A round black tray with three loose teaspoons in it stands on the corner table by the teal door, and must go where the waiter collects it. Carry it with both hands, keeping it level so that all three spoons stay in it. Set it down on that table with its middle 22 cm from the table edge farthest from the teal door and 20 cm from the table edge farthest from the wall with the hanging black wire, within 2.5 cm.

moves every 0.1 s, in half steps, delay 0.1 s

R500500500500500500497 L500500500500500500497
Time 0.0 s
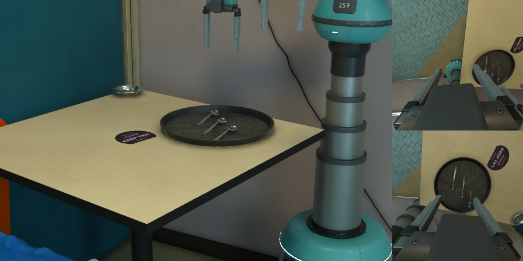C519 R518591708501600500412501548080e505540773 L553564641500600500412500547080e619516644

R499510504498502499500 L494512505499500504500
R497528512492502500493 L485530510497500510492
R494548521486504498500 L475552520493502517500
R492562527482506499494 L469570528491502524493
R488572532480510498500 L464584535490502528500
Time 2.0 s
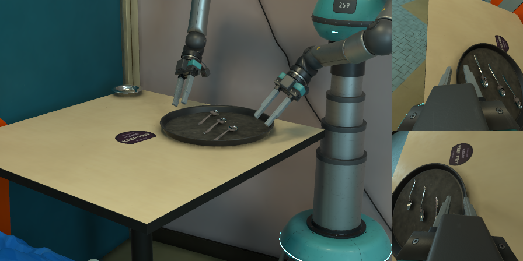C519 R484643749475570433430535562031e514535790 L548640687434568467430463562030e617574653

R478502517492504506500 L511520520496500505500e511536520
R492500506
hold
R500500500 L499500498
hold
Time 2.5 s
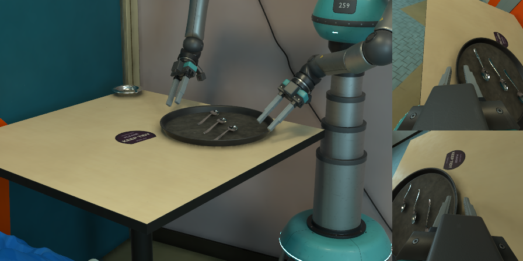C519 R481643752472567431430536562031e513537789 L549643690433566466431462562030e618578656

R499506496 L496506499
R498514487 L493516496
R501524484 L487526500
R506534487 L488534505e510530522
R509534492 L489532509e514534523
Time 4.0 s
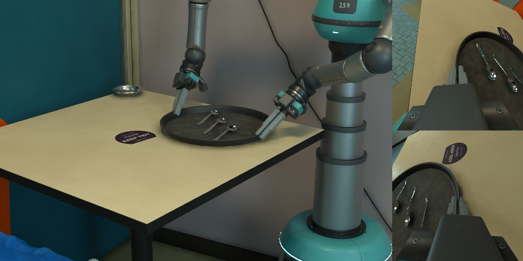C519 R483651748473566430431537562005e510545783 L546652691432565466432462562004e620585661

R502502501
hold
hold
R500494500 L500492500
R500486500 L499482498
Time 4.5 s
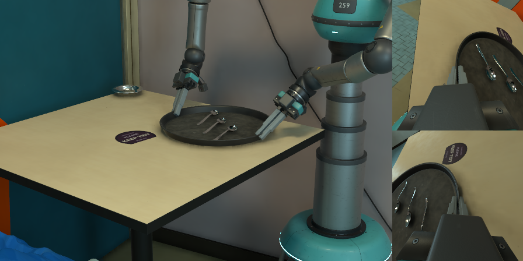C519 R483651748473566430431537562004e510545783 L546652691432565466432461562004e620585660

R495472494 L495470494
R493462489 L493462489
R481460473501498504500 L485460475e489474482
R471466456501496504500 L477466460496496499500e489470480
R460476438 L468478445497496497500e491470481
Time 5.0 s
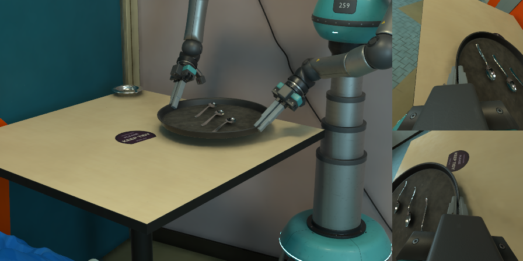C519 R480644744474567430431538562005e512539787 L544644688432565466432461562004e619581657

R455484428503496505500 L463486435497494497500e493470481
R449492420503496505500 L461492428e494474486
R446496415501496504500 L457496427499494498500e491476489
R444496415501496504500 L458498425499494498500e488478492
R442494414501494504500 L457498427499494498500e487482496
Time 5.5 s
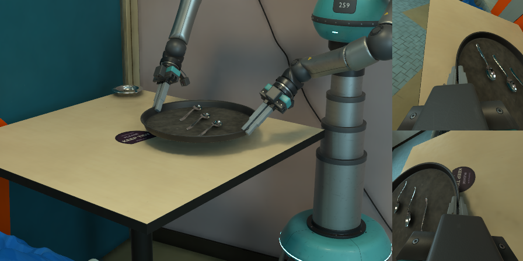C519 R467642721477567429428538559005e509543782 L532641668434565463429461559004e618573651

R443492412 L457498427497494497500e484482499
R443494412501496504500 L459500427497494497500e478484504
R443494412500498506500 L459500427497494497500e475484505
R444494415500498506500 L459500427499494498500e474486509
R447494419501498504500e491534426 L462500432499494496500e473488513
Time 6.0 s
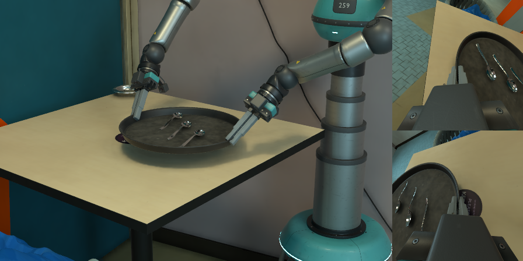C519 R454641700481567428425538555004e505550769 L521641649435564460427461556004e615570651

R453494428 L468498440e471490514
R461498442500500506500 L474498453497496495500e475492515
R468498453 L480498463e476494516
R476500468 L487500475e482496511
R483500478501502504500 L492500485499500498500e488496507
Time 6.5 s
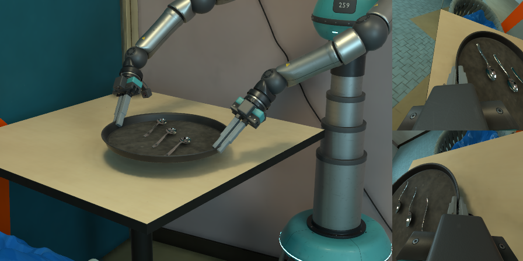C519 R444641683483567428424538552004e504560747 L513641635437565457425461553004e609568655

R488498490 L497500495
L500500500
hold
hold
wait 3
Re495494511 Le497498495
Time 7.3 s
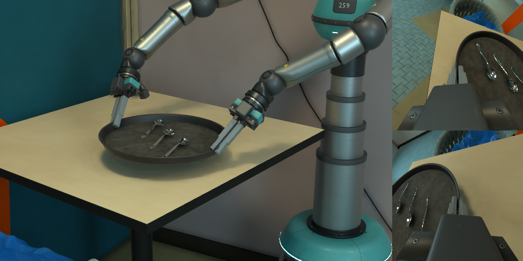C519 R443641682483567428423537552004e505561745 L512641634437565457424461553004e608568656

R496498499e491494516 Le498500491
Re490494518 Le502502488
Re492496519 L502496501e502502488
R496498499e492498519 Le502504488
Re492498521 Le502504488
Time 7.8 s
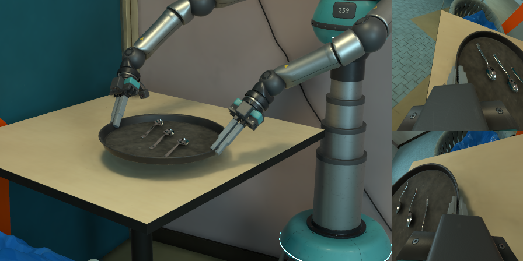C519 R443641682483567428424538552004e503561749 L513641634437565457424461553004e609570653

R496498501501502504500e494500521 Le500506485
R496498501e493502523 Le502506486
Re495504524 L502496501e502508486
R496496499e497506524 Le502508486
Re497508524 Le501508488
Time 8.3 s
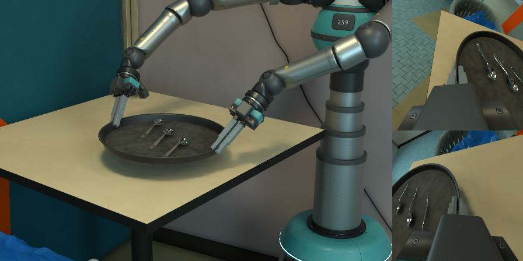C519 R443641682483567428423538552004e502563754 L512641634437565457424461552004e610573650

R496498501501502504500e498510522 Le502510488
R496498501e499512523 Le502510488
Re499514523 Le501510490
R496496501e502516521 Le501510490
Re502518521 Le502510492
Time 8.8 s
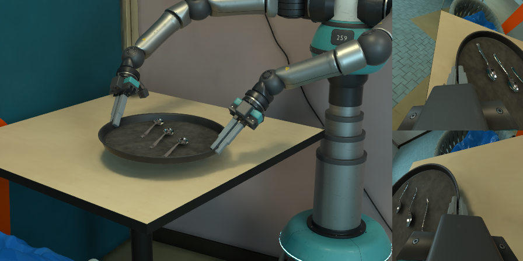C519 R443641682483567428423538552004e501567759 L512641634437564457424461552004e611577647

Re503516520 L504500499e502508492
R496496499500502506500e503518518 Le500510494
R496498501e503520518 Le502510494
Re504520516 Le499508496
Re504522516 L502500501e501508496
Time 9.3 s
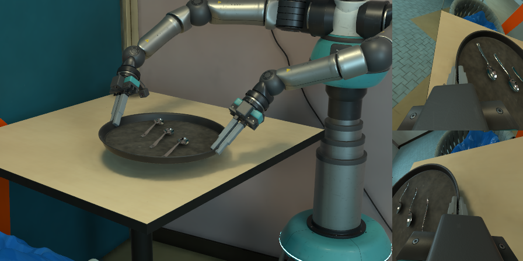C519 R443641682483567428423537552004e502571762 L512641634437564457424461552004e612581645

Re504524514 Le499508498
R496498501e504524514 Le501510498
Re504524514 Le501512496
R496498501501502504500e503526511 Le501510498
Re503526509 Le500508500
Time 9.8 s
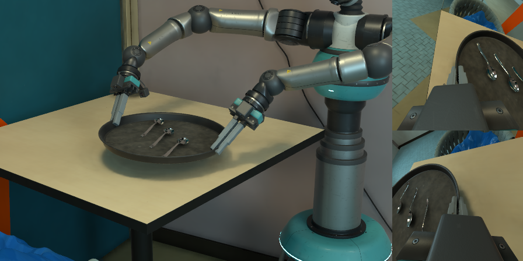C519 R443641682483567428423537553004e503580766 L512641634437564457424461552004e613585644

Re503530509 Le500510500
Re503526509 L504500501e500508500
Re502520507 Le499506502
L502498499497502495500
R496502501501502504500e501510502 L502502501e498504501
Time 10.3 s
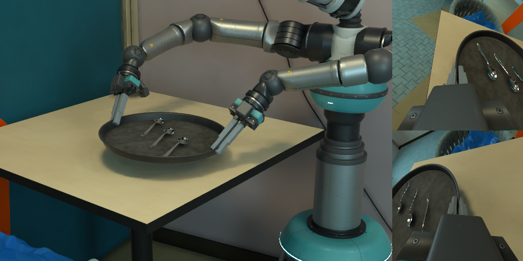C519 R443641682483567428424537553004e504586768 L512641634437564457424461552004e614588643

Re501506502
hold
hold
hold
hold
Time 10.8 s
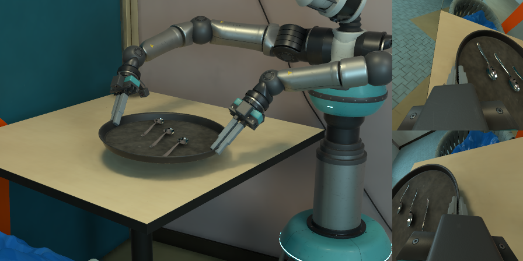C519 R443641682483567427424538552004e504587768 L512641634437565457425461553004e614589643

E500445
hold
hold
hold
hold
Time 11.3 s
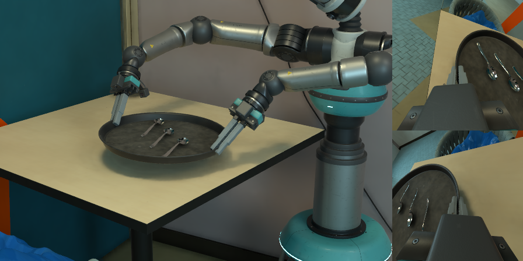C519 R443641682483567428424538552004e504587768 L512641634437564457425461553004e614589643

hold
R492500493 L498500491
R484500483 L492500479
R478500470503504505500e492498464 L481500465499502496500
R472500460e491502452 L474500455
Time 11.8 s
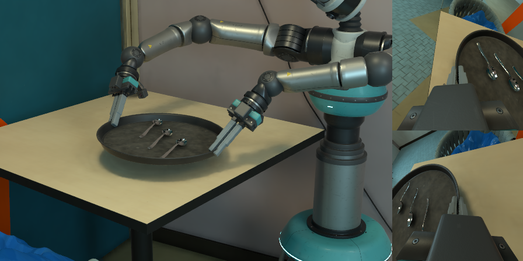C519 R441641679483567428424537553004e503586764 L510641630436565458425461554005e613589644

R465500450501506504500e489502432 L465500442499502498500
R461502441501506504500e490508416 L460502432499504498500
R464510439503506505500e493518410 L460508432
R465516444503508505500 L461514436497504497500
R471524458 L468522453
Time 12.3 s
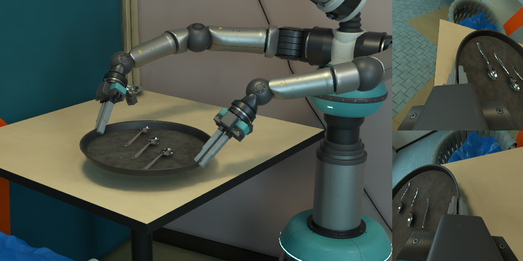C519 R432643664480567428426537556004e501590742 L500643613435565461427461556005e604595651

R479534471503504505500 L478532468
R488538486 L488534486
R492534493 L495532494
R495522496 L498522499
R496514499 L498514501499500498500
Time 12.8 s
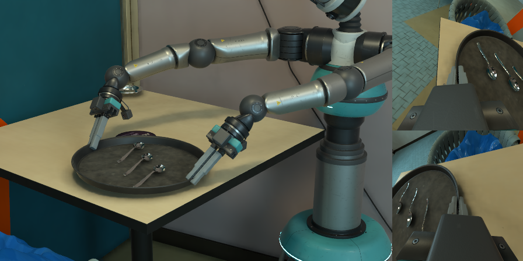C519 R430651660478566428426536556004e503599730 L497651608435565460427461556004e597602658

R498508499503502503500
R496504499
hold
hold
R497502497 L499506504
R497504497502500501520 L499504502497500497520
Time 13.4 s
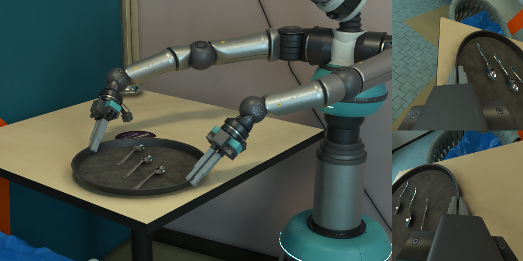C519 R430652660478567429426536557004e503599730 L497651607435565461427461557004e597603659

hold
hold
hold
R497498503500500500506 L505502497501498498506
R501482511500500500500 L514488502
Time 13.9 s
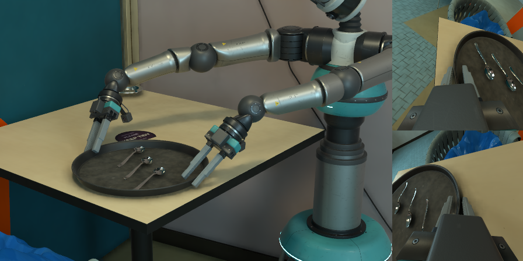C519 R430652660478567429426536557028e504600728 L496650609435565460427462558027e596602659

R509462519499500502515 L525472507501498498516
R518436530 L535442517500500500500e553444441
R526422533500500500526 L537426523500500500527
R537414523 L536416519
R540416512500498500526 L530416519500500500526
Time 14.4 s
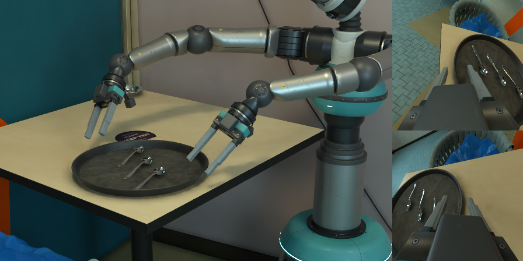C519 R434638666477567429426535557058e501585749 L504638612436565460427463557058e609589647

R535428500 L519428512e526452489
R526450495 L510448507
R514476496 L503474503
R505492497
hold
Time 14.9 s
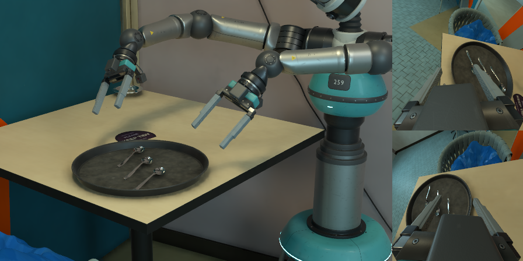C519 R440625666477567429426535557080e502580755 L507624615436565460427463557080e613582645

hold
hold
hold
hold
hold
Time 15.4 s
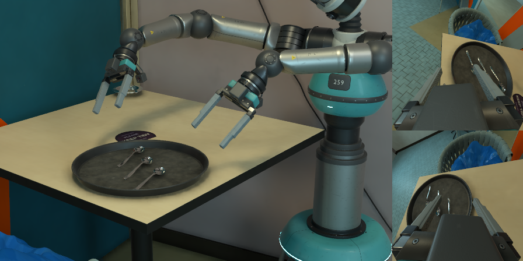C519 R440625666478567429426535557080e502580755 L507624614436565460427463557080e613582645

hold
hold
hold
hold
hold
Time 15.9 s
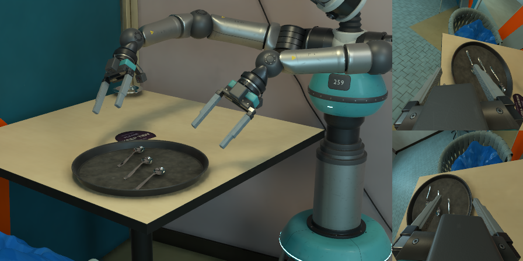C519 R440625666478567429426535557080e502580755 L507624614436565460427463557080e613582645

hold
hold
hold
hold
hold
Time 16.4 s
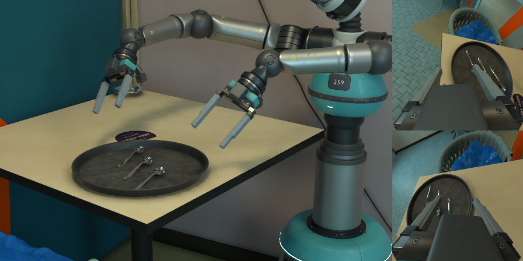C519 R440625666478567429426535557080e502580755 L507624614436565460427463557080e613582645

done
